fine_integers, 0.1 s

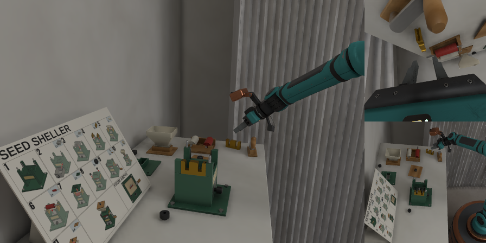R 354 -636 98, 57 -44 -69, 61 79 1, 38. Camera 659 550 446, -4 -97 -25, -100 4 1
35419,-63594,9835,7710,22313,-3162,3756

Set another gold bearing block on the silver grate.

35370,-63823,9647,7742,22310,-3221,3756
